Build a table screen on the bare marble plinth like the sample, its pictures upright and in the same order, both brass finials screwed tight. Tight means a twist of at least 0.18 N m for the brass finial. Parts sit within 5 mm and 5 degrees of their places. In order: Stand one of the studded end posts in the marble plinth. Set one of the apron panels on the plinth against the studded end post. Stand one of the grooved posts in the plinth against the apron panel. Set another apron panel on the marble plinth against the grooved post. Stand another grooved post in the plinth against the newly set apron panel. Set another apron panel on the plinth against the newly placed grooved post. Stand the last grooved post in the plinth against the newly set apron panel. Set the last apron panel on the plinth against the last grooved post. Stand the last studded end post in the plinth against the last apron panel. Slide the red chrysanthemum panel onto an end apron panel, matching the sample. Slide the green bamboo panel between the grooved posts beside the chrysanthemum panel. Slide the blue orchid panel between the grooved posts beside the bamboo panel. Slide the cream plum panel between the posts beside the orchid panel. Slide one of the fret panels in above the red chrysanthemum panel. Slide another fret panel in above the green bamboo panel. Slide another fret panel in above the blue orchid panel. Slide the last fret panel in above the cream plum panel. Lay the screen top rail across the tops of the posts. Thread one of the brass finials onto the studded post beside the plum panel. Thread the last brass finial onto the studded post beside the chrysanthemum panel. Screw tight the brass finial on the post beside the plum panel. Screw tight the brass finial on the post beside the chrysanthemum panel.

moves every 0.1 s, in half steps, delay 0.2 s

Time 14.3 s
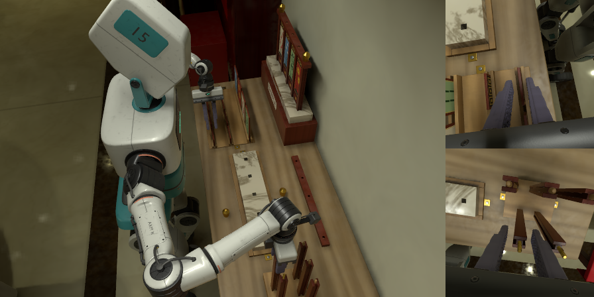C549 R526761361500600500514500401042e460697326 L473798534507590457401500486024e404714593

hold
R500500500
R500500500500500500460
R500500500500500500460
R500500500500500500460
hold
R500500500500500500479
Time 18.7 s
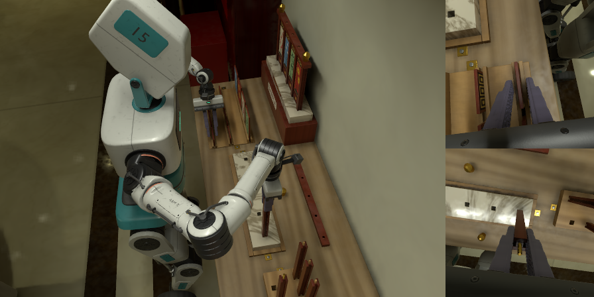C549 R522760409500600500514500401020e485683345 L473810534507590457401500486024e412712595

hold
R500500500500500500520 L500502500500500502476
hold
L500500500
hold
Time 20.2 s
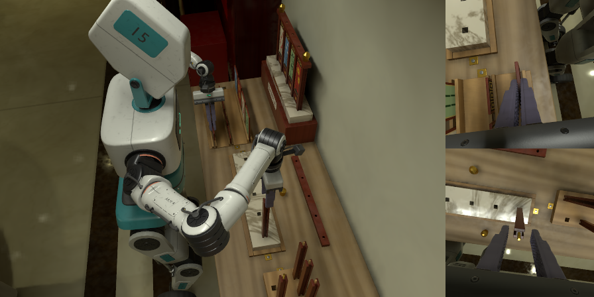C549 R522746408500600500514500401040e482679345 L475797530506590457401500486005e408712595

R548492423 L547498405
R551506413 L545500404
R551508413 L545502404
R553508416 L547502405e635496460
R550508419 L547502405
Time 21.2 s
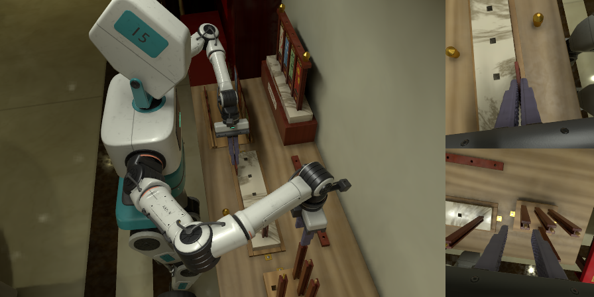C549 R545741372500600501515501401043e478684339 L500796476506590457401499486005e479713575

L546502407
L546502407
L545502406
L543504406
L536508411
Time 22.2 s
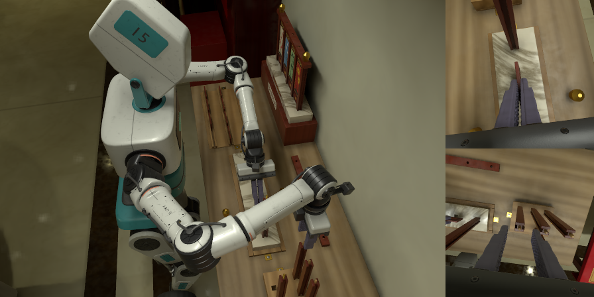C549 R545741371500600500514500401043e478684339 L519799430505590457401499486005e501719533

L504506478e502498474
L501504492
hold
hold
hold
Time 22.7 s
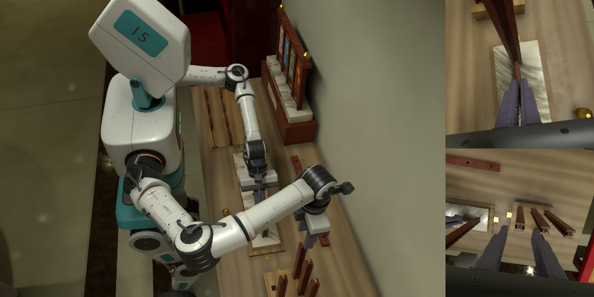C549 R545741371500600500514500401043e478684339 L520801423506590457401500486005e502721523

R500510500 L501500496
R500524500 L501500492
R500544500 L501500492
R500560498e499514494 L501500494
R500566500 L501500496
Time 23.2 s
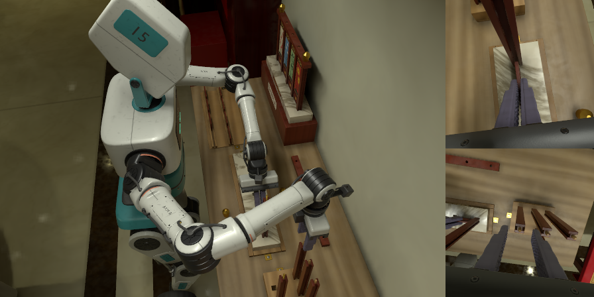C549 R545745371500600500514500401043e478685338 L520802422506590457401500486005e502721522

R500562500 L501500496
R500548500 L501502494
R500532500 L501502494
R500516500 L501502496
R500504500 L498504498
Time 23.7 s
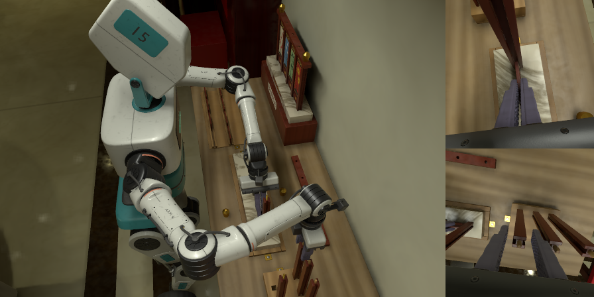C549 R545761371500600500514500401043e478690337 L521802420506590457401500486005e502721520

hold
hold
hold
R500500500500500500460 L502500500502500500517
R500500500500500500460
R500500500500500500460
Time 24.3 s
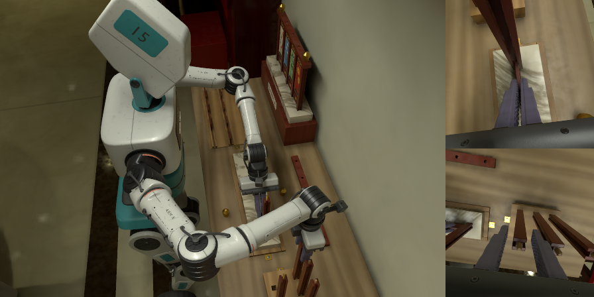C549 R545762371500600500514500401043e478690337 L520802420506590457401500486005e502722520

hold
R500500500500500500474
hold
R500498500 L498498500
R500486500 L499490506
R500468502 L498476514
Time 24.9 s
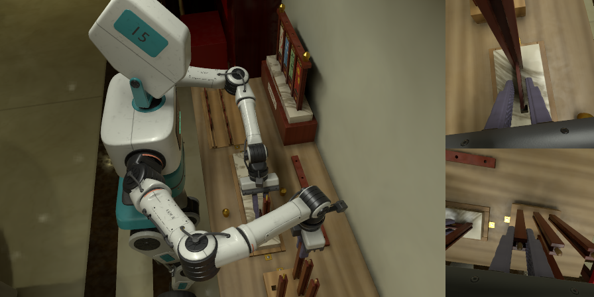C549 R545762371500600500514500401020e478690337 L521802420506590457401500486022e502722520

R499442506 L495456530
R497426516 L490444547500500500503
R493440552e512466522 L478456571
R487466587 L468476590
R484488605 L465494599
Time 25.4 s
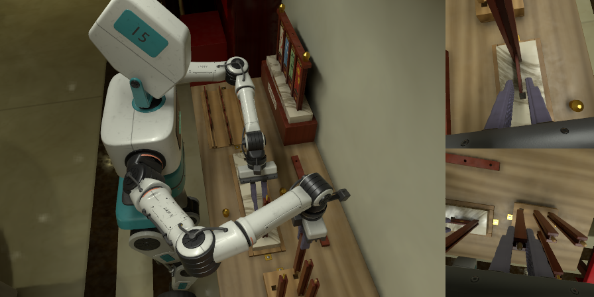C549 R545749373500600501514501401020e478687338 L519792428506590457401500486022e502716527

R483496611 L463504599
R481502610 L461508599
R483502611e536476551 L461508599e452492593
R483500609e535474557 L460508601e444490592
R483498609e534476563 L460508601e434494590
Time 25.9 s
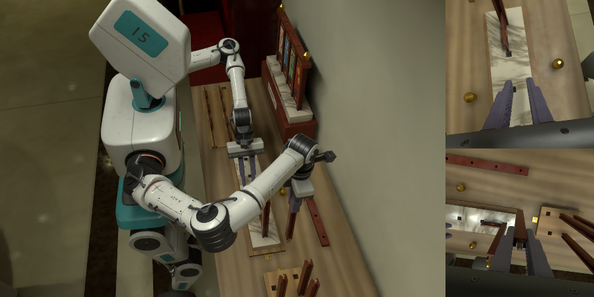C549 R540746405500600500514500401020e488679351 L508792457507590457401500486025e492713558

R479500608e534482565 L461510599e424496586
R475502601e528484562 L461508599e417494581
R461504574e516486539 L461508599e406494577
R446504545502500500500e500488512 L461508599e397496570
R436504515e488490490 L461508599e388496562
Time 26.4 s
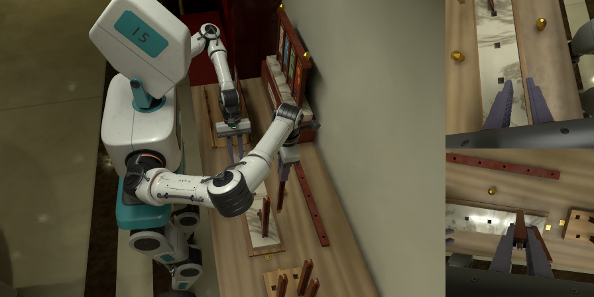C549 R534747432500600500514500401020e496673367 L498794485507590457401500486025e470711582

R438504495e482492477 L461506599e381498553
R449502487 L463506599e377502540
R465502490 L463508599e375502529
R483502495 L461508599
L463508599
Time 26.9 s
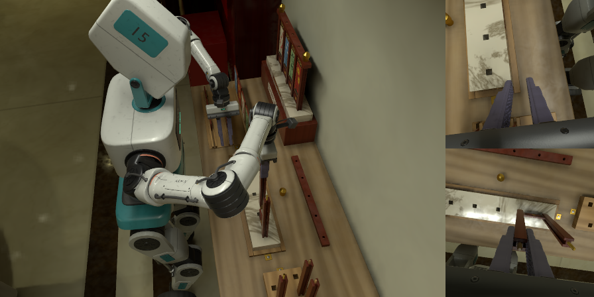C549 R520748433500600501514501401020e493671363 L489795509506590457401500486025e444711594

L462508601
L462508601
L461508599e406502482
L461508597e418506480
L466506592500500500500e434502481
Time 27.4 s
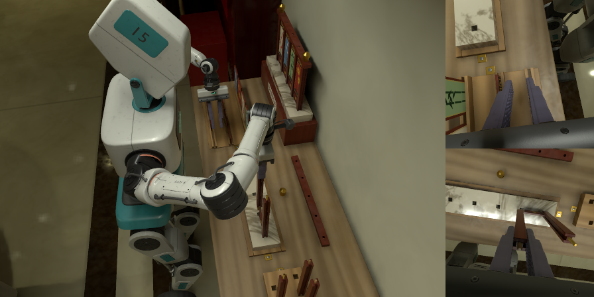C549 R519748433500600501514501401020e493671362 L477797539506590457401500485025e407711594

L470506580e456498484
L478506559e473500489
L488504536e489504494
L495502515
L499500504
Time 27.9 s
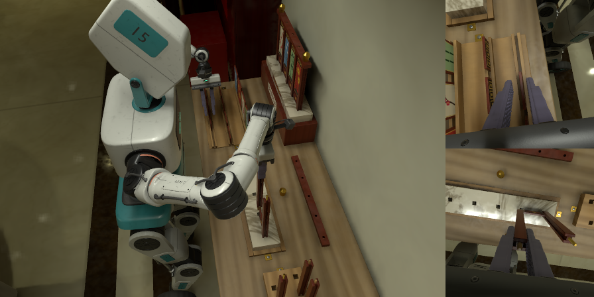C549 R519748433500600501514501401020e493671362 L470799557507590456401500485025e396712591

hold
L500500500
R500500498 L500502500
R501504496 L500510500
R501506494 L498522500
R501506494 L498538500
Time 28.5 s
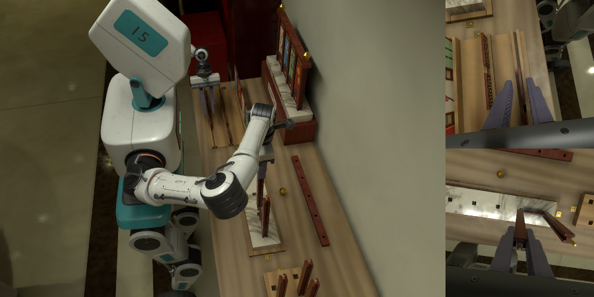C549 R519748432500600501514501401020e493671362 L470799558506590457401500485025e395712590

R500506498 L498548500
R500508500 L500542500
R500508500 L502530500
R498504500 L500514500
L500504502
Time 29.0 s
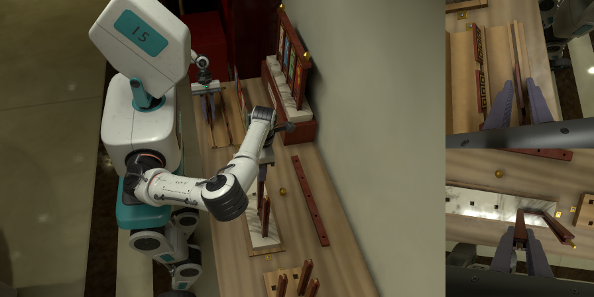C549 R519750431500600500514501401020e493672361 L470809558506590457401500486025e400712592

hold
hold
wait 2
L500500498
L500498498
hold
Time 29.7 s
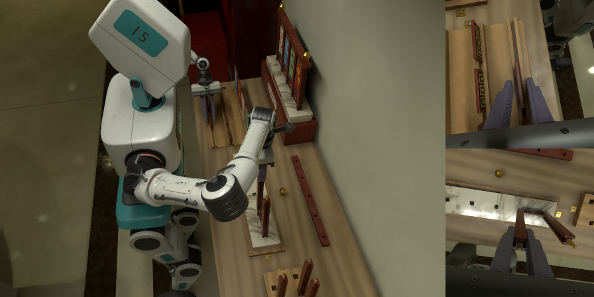C549 R519750431500600501514501401020e493672361 L470810558506590457401500485025e401711593

L500500500
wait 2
R500510498
R500518498
R500518498
R500514498
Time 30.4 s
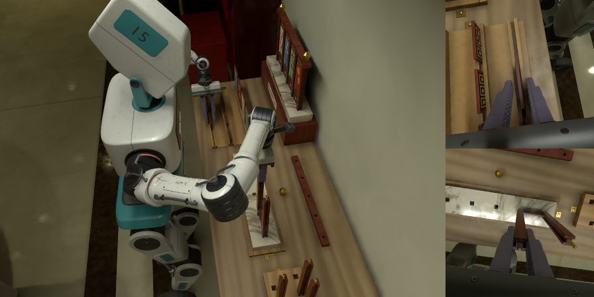C549 R519752431500600501514501401020e493673361 L470810558506590457401500485025e401711593

R500514498
R500512498
R500508500
hold
hold
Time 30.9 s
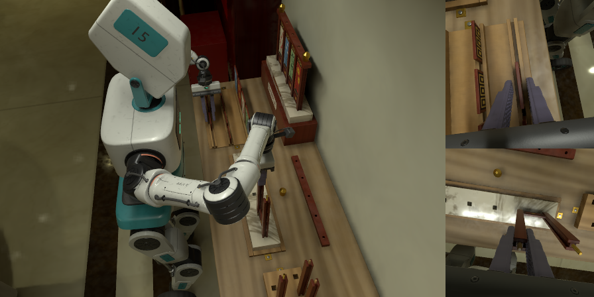C549 R519755431500600501514501401020e494674361 L470810558506590457401500485025e401711593

hold
R498510498
R498518500
R500522500
R502520500
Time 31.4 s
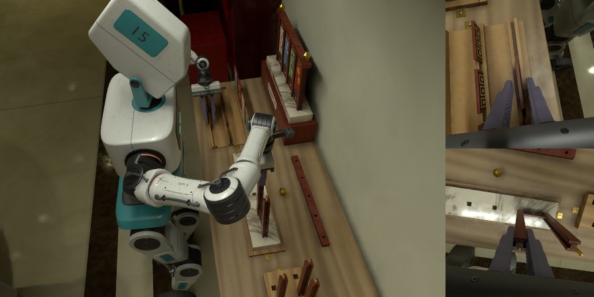C549 R519757431500600501514501401020e494675361 L470810558506590457401500485025e401711593

R500516500
R500510500
hold
hold
R500502500500500500520 L500500500500500500475
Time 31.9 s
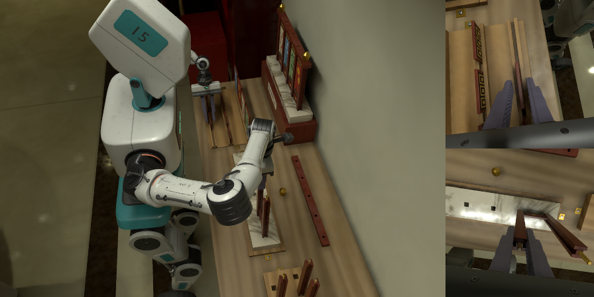C549 R519761431500600501514501401020e495677361 L470810558506590457401500485025e401711593

hold
hold
hold
hold
hold
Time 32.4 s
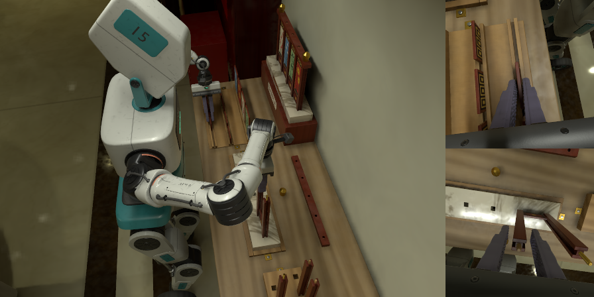C549 R519761431500600500514501401040e495677361 L470810558506590457401500485005e401711593

R500496500 L500498500
R500486500 L500488500
R500470500 L500472498
R500442500 L503448496e473502491
R503418496500500500503 L506430487e471508489
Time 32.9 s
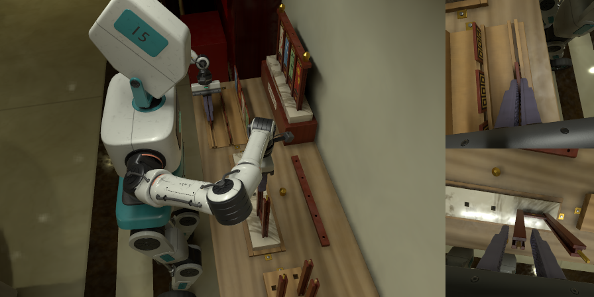C549 R519758431500600501514501401040e495676361 L470807558506590457401500485005e399711592

R507410483 L519438459
R514418464 L535460429
R528454434e468498460 L542482410
R538488407 L545496404
R540504395 L545502402
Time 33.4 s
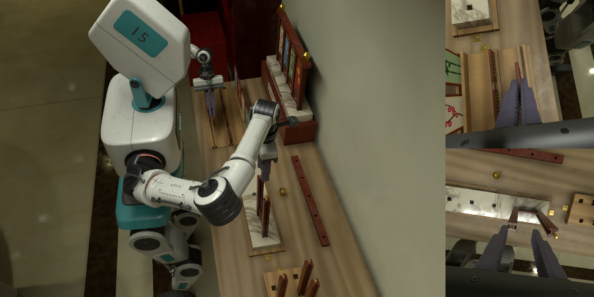C549 R521739425500600501515501401043e489671358 L475795547506590457401500485005e400712592

R540508395 L545502402
R540508397 L545502404
R542506398e472524463 L545500404
R542504396e475520469 L547500405e626496487
R542504396e480520474 L547502405
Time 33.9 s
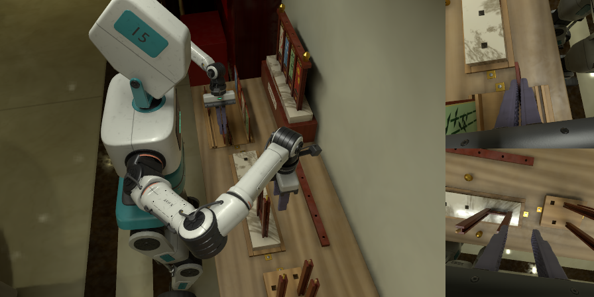C549 R533740395499600501514501401043e479680342 L488795518506590457401500486005e433711596

R540506397e485522479 L547502405
R540506399e488516486 L545502404
R539504403 L545500404
R535504415 L545500404
R525504437 L547502405
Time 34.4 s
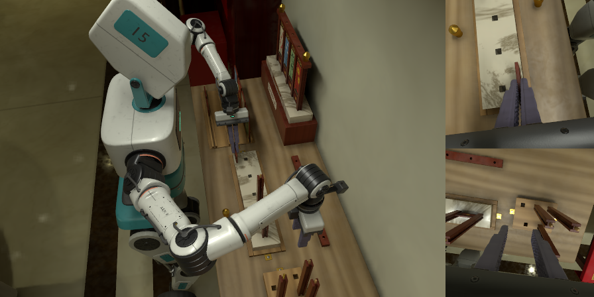C549 R543741367499600501514501401043e475685337 L501795491506590457401500486005e466711585

R517502462 L545502404
R507500483 L543504404e579504416
L540506407
R500500500 L533508416
L525512425
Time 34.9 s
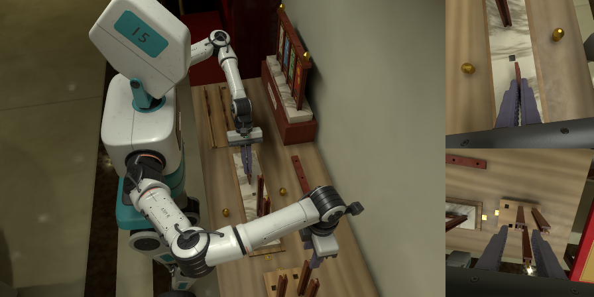C549 R547742357500600501514501401043e476686337 L512797465506590457401500486005e489713563

L520516430
L513518435
L508514451
L505510468
L503506484
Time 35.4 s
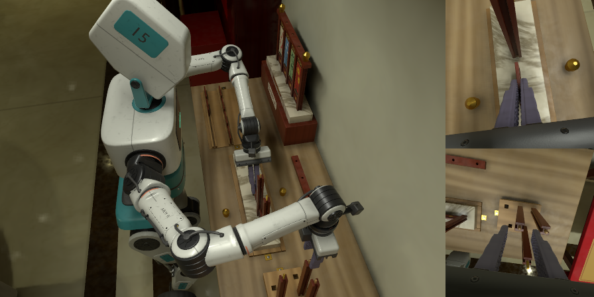C549 R547742357500600500514500401043e476686337 L517801447506590457401500485005e498718546

L501502496
hold
hold
hold
hold
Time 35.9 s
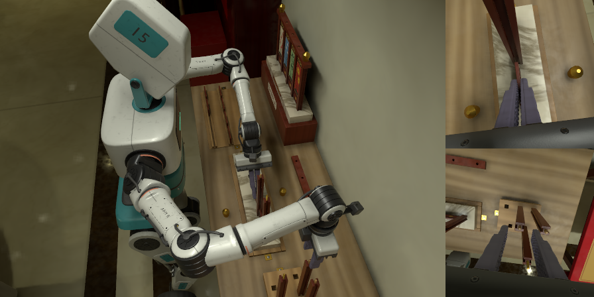C549 R547741357500600500514500401043e476686337 L517801445506590457401500485005e498719544

hold
L500500502
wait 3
R500510500 L499500494
R500524500 L500502490
R500544498 L502502490
R500558498
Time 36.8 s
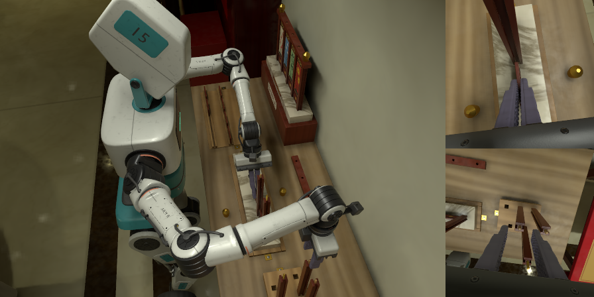C549 R547742357500600500514500401043e476686337 L517801445506590457401500485005e498719544

R500566500 L500500498
R500564500e499516494 L501500496
R500548500e499510496 L501500494
R500530500e500506498 L501502494
R500516502 L499504494
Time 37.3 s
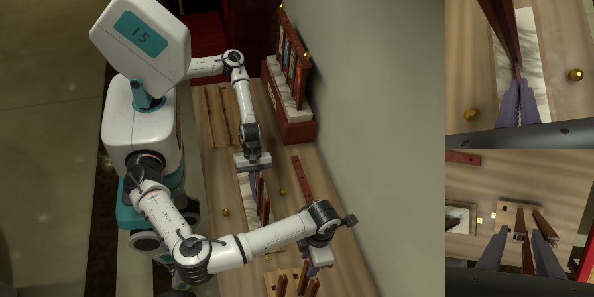C549 R547757357500600500514500401043e476691335 L517802443506590457401500485005e499719543

L499504496
hold
hold
R500498498500500500460 L500502500500500500517
R500498498500500500460
R500500500500500500460
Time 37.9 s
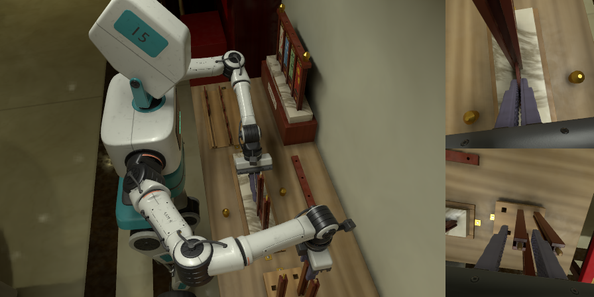C549 R547761357500600500514500401043e475692334 L517802442506590457401500485005e499719541

hold
hold
R500500500500500500476
hold
hold
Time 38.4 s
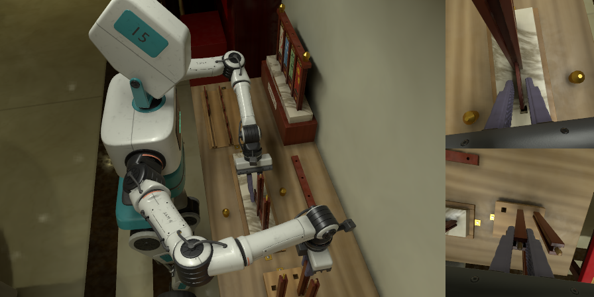C549 R547761357500600500514500401020e475692334 L517802442506590457401500485022e499720541

R500492500 L501494504
R500480500 L500484510
R501456504 L496466522
R501430508 L491446539
R495430532 L484446560500500500503e477458563
R488452571 L474466583
R485478599 L465488596
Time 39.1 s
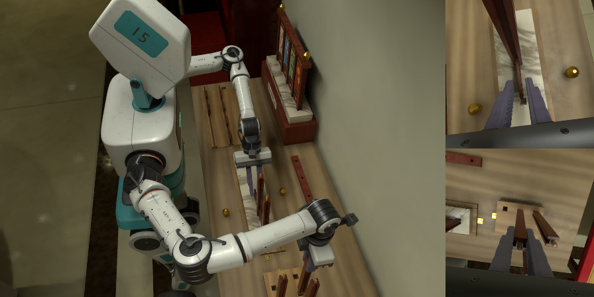C549 R547750358500600501514501401020e476688336 L516793448507590457401500485022e496713551

R483494609e524476526 L462500601
R483500611e525474531 L462506601
R481500608 L461508599
R483500609 L461508599
R483500611 L460508601e407492571
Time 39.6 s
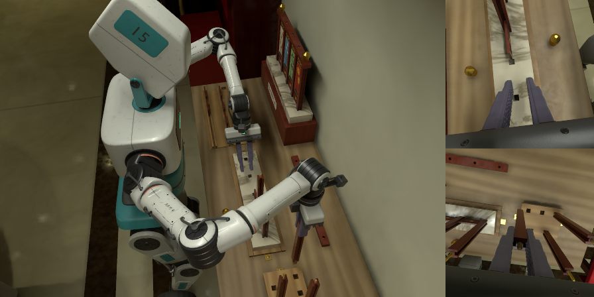C549 R543746385500600500514500401020e483682343 L507791475507590457401500485025e478711576

R483500611 L460508601
R483500609 L460508601
R483500609e534476563 L460508601
R483500609e533476569 L462508601
R483500609e532480572 L462506601
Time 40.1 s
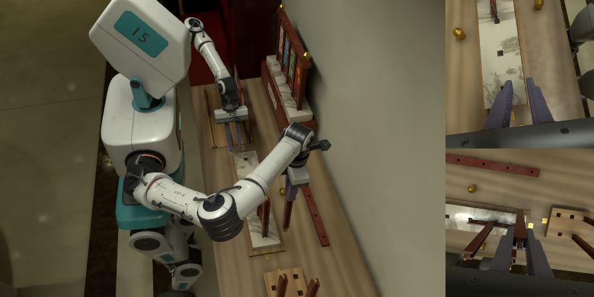C549 R539746415500600500514500401020e493677358 L496793502507590456401500485025e449711593

R483500609 L462508601
R481500608 L462508601
R478500606 L461508599
R468502590 L461506599
R453504561 L462506601e420506484
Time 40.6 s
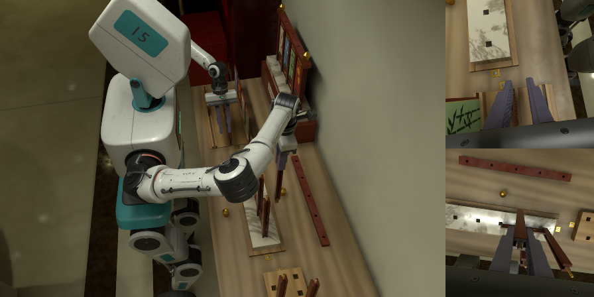C549 R534746445500600500514500401020e501673380 L486795530507590456401500485025e418711596

R440504528 L462508601
R437504503 L461508599
R445504491e485482481 L460508601
R457502489e489486484 L462506601
R473502491 L465506597
